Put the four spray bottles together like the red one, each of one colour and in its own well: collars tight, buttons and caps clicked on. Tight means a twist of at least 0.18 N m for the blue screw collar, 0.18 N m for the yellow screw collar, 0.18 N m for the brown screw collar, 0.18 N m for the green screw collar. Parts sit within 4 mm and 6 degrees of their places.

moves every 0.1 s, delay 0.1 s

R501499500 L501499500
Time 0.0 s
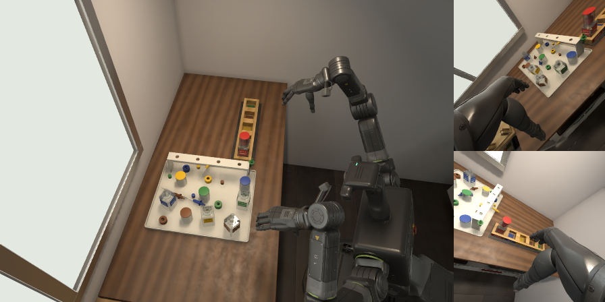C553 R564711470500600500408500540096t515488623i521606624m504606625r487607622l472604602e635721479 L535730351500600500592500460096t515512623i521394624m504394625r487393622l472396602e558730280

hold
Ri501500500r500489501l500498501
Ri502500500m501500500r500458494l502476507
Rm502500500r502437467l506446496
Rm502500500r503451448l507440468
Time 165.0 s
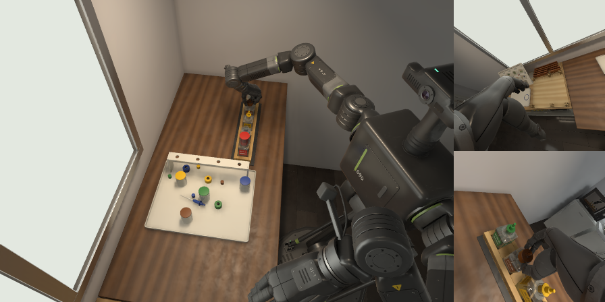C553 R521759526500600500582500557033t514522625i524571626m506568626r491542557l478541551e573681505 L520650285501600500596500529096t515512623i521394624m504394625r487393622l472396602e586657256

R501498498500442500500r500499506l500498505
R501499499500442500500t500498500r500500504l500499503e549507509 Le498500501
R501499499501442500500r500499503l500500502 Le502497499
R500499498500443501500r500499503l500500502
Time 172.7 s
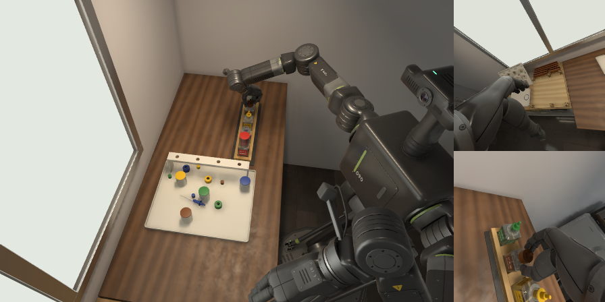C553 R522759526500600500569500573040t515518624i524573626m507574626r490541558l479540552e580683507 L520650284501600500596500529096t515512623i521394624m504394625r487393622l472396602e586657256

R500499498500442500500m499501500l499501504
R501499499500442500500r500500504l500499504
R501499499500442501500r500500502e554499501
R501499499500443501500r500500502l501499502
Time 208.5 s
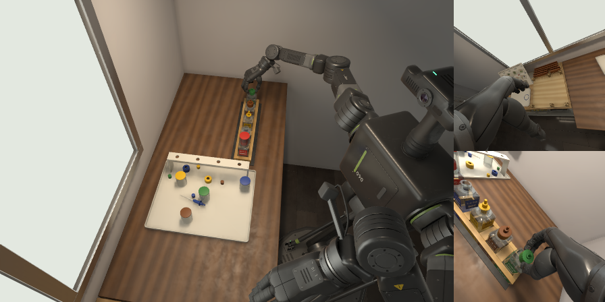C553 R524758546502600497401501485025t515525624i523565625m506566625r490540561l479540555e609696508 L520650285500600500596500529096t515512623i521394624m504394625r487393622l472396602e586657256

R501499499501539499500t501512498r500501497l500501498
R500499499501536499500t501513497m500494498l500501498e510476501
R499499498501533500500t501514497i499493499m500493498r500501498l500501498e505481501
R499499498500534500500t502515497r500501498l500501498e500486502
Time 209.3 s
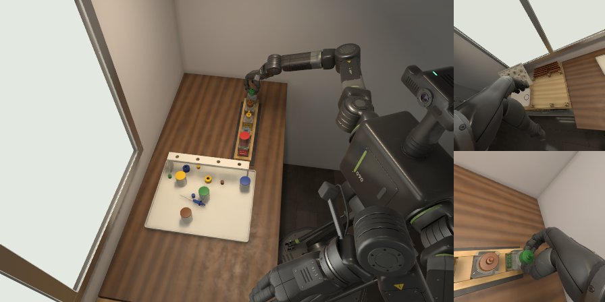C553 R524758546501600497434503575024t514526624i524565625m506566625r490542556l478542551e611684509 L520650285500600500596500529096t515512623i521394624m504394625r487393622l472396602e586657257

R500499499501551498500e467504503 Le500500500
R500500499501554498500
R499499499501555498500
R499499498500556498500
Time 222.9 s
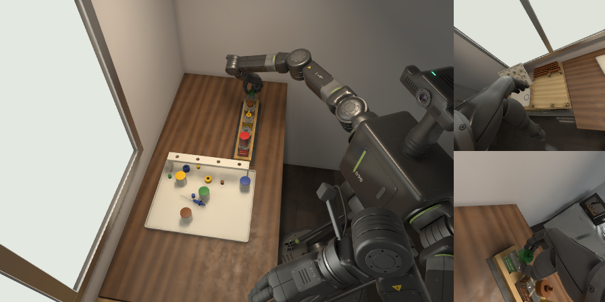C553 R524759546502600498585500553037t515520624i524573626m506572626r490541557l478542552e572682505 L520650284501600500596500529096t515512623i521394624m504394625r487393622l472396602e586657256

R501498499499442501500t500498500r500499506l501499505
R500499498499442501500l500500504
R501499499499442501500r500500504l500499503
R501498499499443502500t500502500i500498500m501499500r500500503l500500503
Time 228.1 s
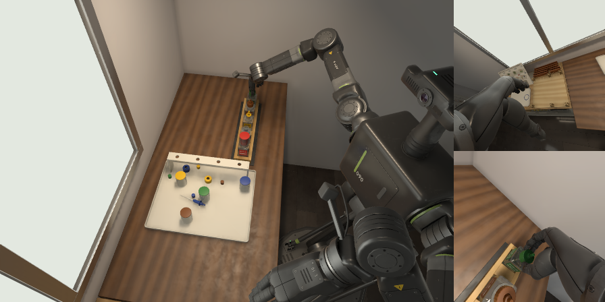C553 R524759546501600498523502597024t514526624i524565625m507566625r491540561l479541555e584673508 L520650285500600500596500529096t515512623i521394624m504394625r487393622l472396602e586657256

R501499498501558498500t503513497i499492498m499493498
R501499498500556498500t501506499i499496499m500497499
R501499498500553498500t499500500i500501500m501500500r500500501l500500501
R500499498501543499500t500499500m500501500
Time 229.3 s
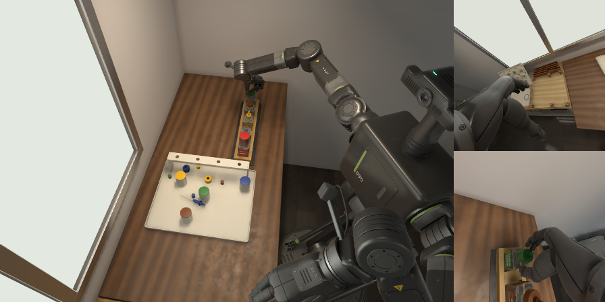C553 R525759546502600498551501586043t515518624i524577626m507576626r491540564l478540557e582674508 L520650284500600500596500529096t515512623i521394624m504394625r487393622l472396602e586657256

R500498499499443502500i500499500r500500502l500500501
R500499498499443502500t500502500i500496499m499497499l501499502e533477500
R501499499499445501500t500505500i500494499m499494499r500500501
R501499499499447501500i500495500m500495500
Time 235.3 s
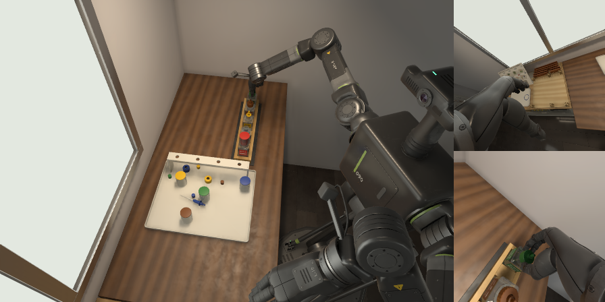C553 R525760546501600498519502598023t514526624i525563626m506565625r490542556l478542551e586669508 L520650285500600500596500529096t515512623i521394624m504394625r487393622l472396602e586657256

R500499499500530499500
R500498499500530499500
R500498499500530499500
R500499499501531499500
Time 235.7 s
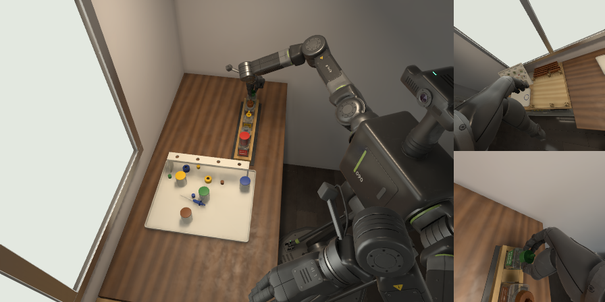C553 R524759546501600497559502581023t514526624i525563626m506565625r490542556l478542551e578677507 L520650285500600500596500529096t515512623i521394624m504394625r487393622l472396602e586657256

R501499499501531498500
R501499499500530499500
R500499499500530499500t508526491i497486495r499501500
R501499498501527499500
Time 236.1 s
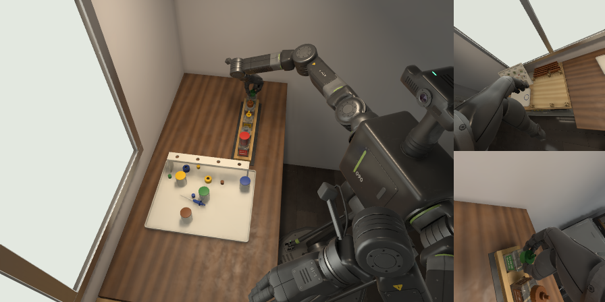C553 R524760546501600498588500548022t509527624i525562625m506566626r490543556l478542551e569685504 L520650285500600500596500529096t515512623i521394624m504394625r487393622l472396602e586657256

R501499498500520499500t512526492m500486494
R500498499500492501500
Rt515526492m499485494
R502498499500492500500
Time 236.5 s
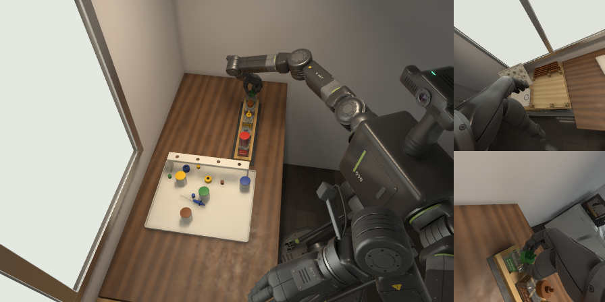C553 R524760546501600498589500546022t511526624i526562625m506565626r489543556l478542551e569685504 L520650285501600500596500529096t515512623i521394624m504394625r487393622l472396602e586657256

hold
hold
R500498499500507500500t513530489i495485494
R501498499500512500500t513531488i495483494m500484493
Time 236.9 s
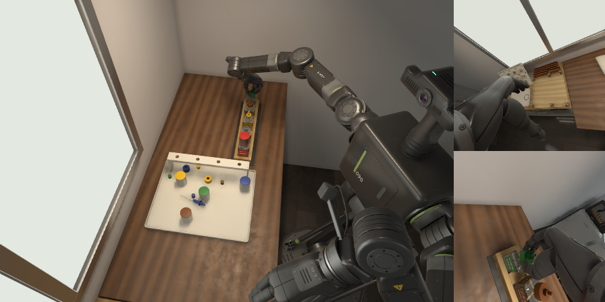C553 R524760546501600497590500544022t511526624i525562625m506565626r489543556l478542551e568686503 L520650285500600500596500529096t515512623i521394624m504394625r487393622l472396602e586657256

R501498498500510500500t514532488
hold
hold
Rt516532487
hold
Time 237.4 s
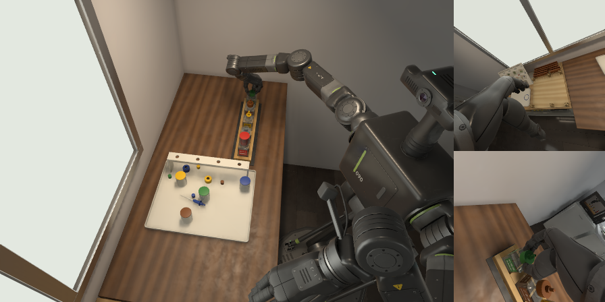C553 R524760546501600497593500537022t511527624i525563626m507566626r489543556l478542551e567687503 L520650285500600500596500529096t515512623i521394624m504394625r487393622l472396602e586657256

hold
Rt509517496i498491497m499491497
R501498499500500500500t500499500i500499500m500499500
R501498499500501500500t500499500i500501500m500501500
Rt501499500i499502500
Rt501499500i499502500m500502500
Rt501498500i499502500m500502500
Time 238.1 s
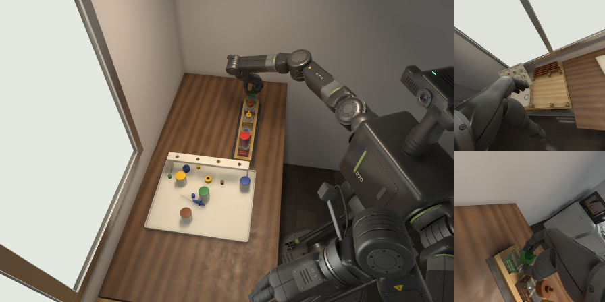C553 R524759546501600497593500537027t510524624i525565626m507568626r489543556l478542551e566688503 L520650284500600500596500529096t515512623i521394624m504394625r487393622l472396602e586657256

Rt503493500i500510499m500507499r500498503l500499503
Rt504494500i499510499m499505499r501497504
Rt503498500i499506499r500498507l501498506
Rt502501500l500499503
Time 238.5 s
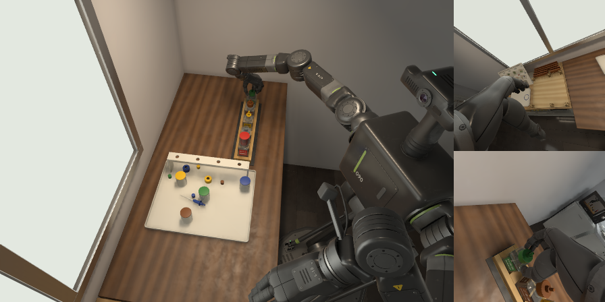C553 R524759546501600497593500536041t513518624i524574625m507574625r490540560l478541554e566688503 L520650285500600500596500529096t515512623i521394624m504394625r487393622l472396602e586657256

Ri500499500r500500504l500500503
Rt501501500l500500502
Rr500500502
hold
Rl501500501
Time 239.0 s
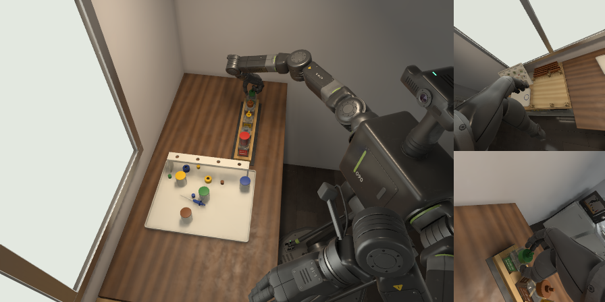C553 R524759546501600497593500536039t515519624i524574625m507574625r490540566l479540559e566688503 L520650285500600500596500529096t515512623i521394624m504394625r487393622l472396602e586657256

hold
hold
Rl500499501
R501498500
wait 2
R501499499
R501497499500498500500
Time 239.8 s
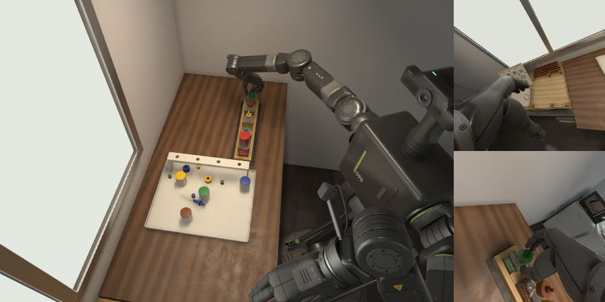C553 R524759546501600497593500536039t515519624i524574625m507574625r490540566l478539560e566688503 L520650285500600500596500529096t515512623i521394624m504394625r487393622l472396602e586657256

R501494498501493500500
R501489498501485500500
R501485498500476500500
R501483499500470500500
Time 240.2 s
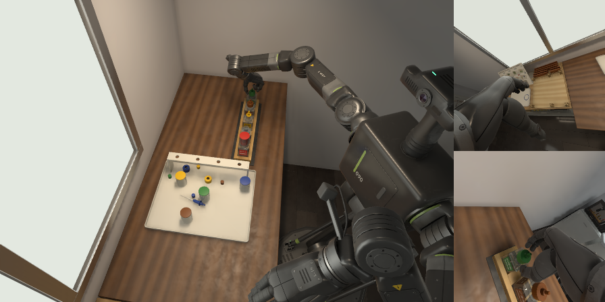C553 R524756546502600498584499555039t515519624i524574625m506574625r490540566l478539560e572682505 L520650285501600500596500529096t515512623i521394624m504394625r487393622l472396602e586657256

R501485498500467500500
R500487498500466500500
R500489499500467500500
R500491499500472500500
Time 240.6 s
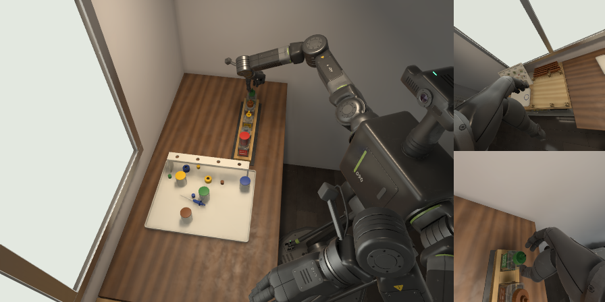C553 R524751546503600500549499587039t515519624i524574625m506574625r490540566l478539560e582672507 L520650284500600500596500529096t515512623i521394624m504394625r487393622l472396602e586657256

R501493499500480500500
R500495499500488500500e510495501
hold
hold
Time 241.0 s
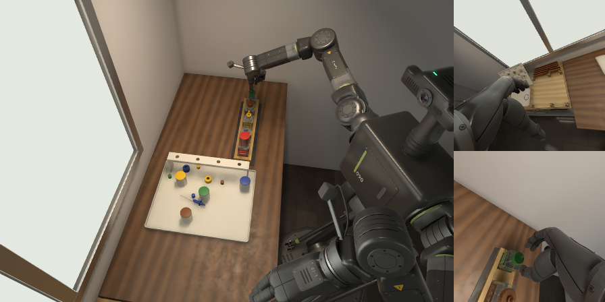C553 R525749545503600500530499595039t515519624i524574625m506574625r490540566l478539560e587668508 L520650285500600500596500529096t515512623i521394624m504394625r487393622l472396602e586657256

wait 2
Ri500502501m500499500
Rt500493502i498510502m499492497
Rt500482502i495520502m498478480
Rt501475500i495525499m499472461
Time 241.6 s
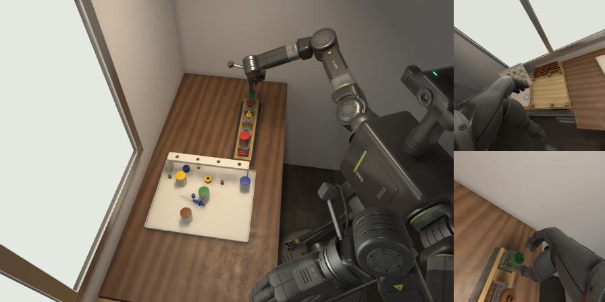C553 R525749546503600500531499595045t514515625i523581627m506568623r490540566l478539560e587668508 L520650285500600500596500529096t515512623i521394624m504394625r487393622l472396602e586657256

Rt501477497i494520496m501482457
hold
Rm501498491
Rm500500497
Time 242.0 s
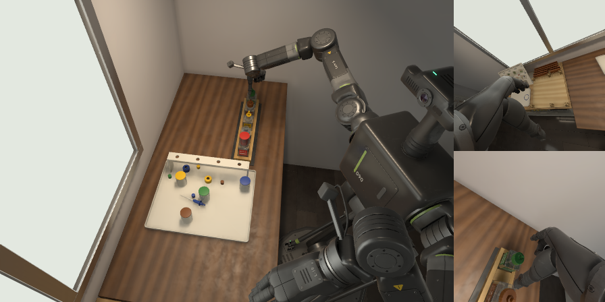C553 R525749546503600500531499595070t515489623i516605624m506544576r490540566l478539560e587668508 L520650285500600500596500529096t515512623i521394624m504394625r487393622l472396602e586657256

Rm500500498
R497498497500499500500t499510501i499495501
R492497495500497499500t499515502i499489502
R482496489500493497500t500514501i500489501
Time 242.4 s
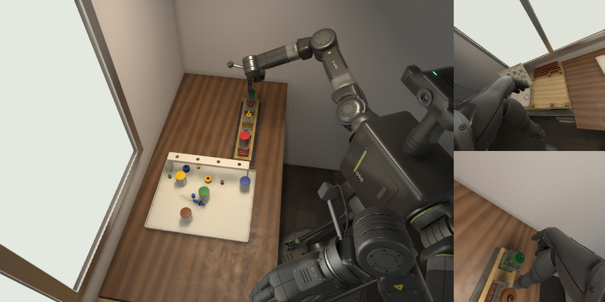C553 R523749545503600500529499596059t515497625i515600625m506543574r490540566l478539560e586669508 L520650285500600500596500529096t515512623i521394624m504394625r487393622l472396602e586657256

R469496482500488495500t500511500i500488500
R459498475500484494500t500510500i500489500
R454500470500481493500t500511500i500488500
R453500466500480493500t500501500i500497500
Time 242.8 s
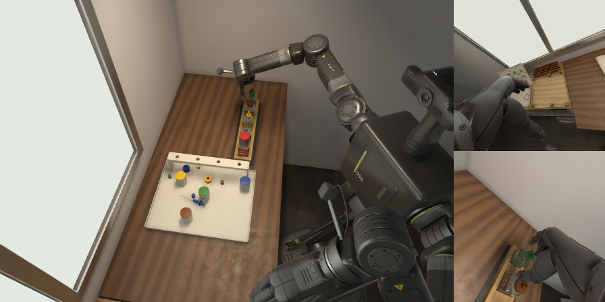C553 R508748536512599501508498600037t515511625i515584625m506543574r490540566l478539560e577677506 L520650285500600500596500529096t515512623i521394624m504394625r487393622l472396602e586657256

R455501463501479493500t501507499i501492500m500500499r500500499l500500499
R458502461502479493500t500499500i500498500m501500500r501500500l501500500
R460502458503478492500t500503500i500495500r500500501
R463502456503478492500t500504500i500494500r500500501
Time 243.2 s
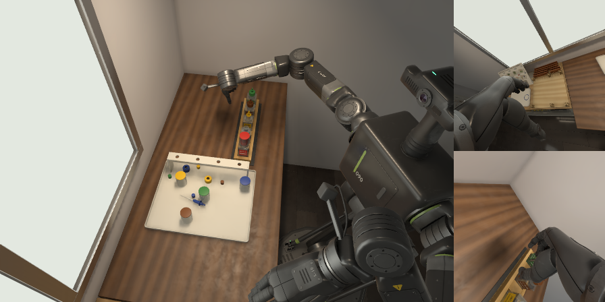C553 R490749520522597508477497597032t515514625i515579625m507543574r490540566l479539559e564688501 L520650285500600500596500529096t515512623i521394624m504394625r487393622l472396602e586657256

R466503453504478493500t501517497i501483497m500500498r500500498l500501498
R469503451504478493500t500502500i499500500m499500500r500500499l499500500
R473503449505478494500l500500501
R477503447506478494500i499508501r500500501e478510482
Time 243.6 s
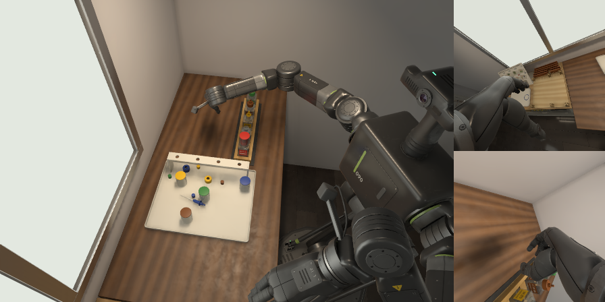C553 R477751501527594522448495585023t515520624i515574625m506543574r490540565l478539559e553697494 L520650284501600500596500529096t515512623i521394624m504394625r487393622l472396602e586657256

R480504445506478494500t500497500
R484503444506478495500
R488503444506479496500
R491503443506479496500
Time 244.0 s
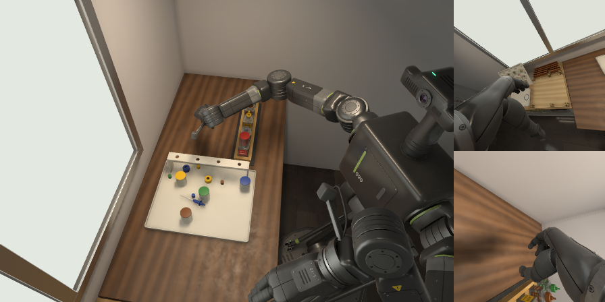C553 R470752479525589538423494564027t515517624i515576625m506543574r490540566l479539560e544701486 L520650284501600500596500529096t515512623i521394624m504394625r487393622l472396602e586657257

R494503441507479496500
R498503441507480497500
R501503441507481498500e484507478
R503504442507481498500
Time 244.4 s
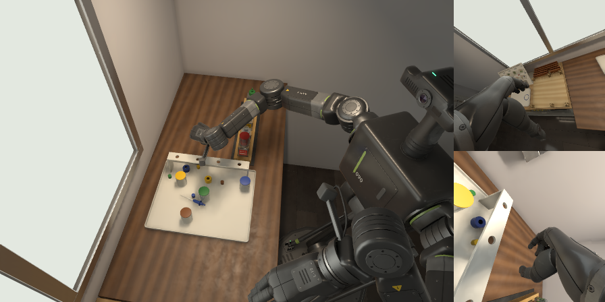C553 R467754455515583553408492538027t515517624i515576625m506543574r490540566l479539560e537705477 L520650284501600500596500529096t515512623i521394624m504394625r487393622l472396602e586657257

R505504443507482499500
R507511448506484499500
R508520454505486499500
R508532465504489499500
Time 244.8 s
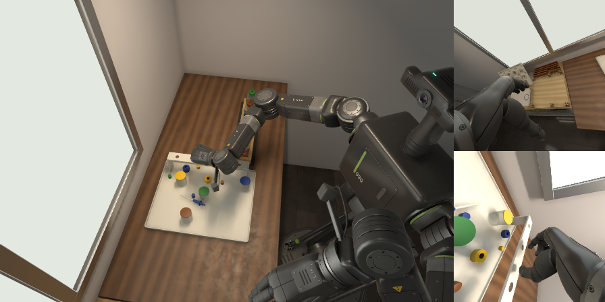C553 R469759433503578563401492515027t515517624i515576625m506543574r490540566l479539560e532710466 L520650284501600500596500529096t515512623i521394624m504394625r487393622l472396602e586657257

R506542477502493500500e498518482
R503547488501496500500e501518485
R502546495e503518487
R502537498500499501500
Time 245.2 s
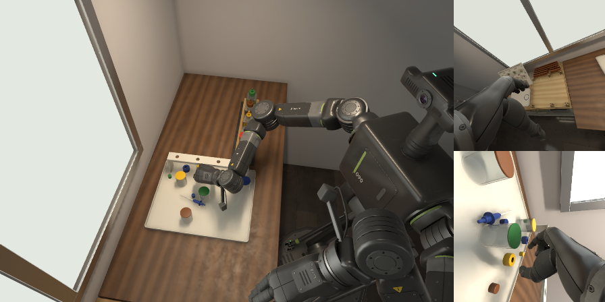C553 R470777426499576565401492508027t515517624i515576625m506543574r490540566l479539560e532718459 L520650284501600500596500529096t515512623i521394624m504394625r487393622l472396602e586657257

R501524499
R501512500
hold
hold
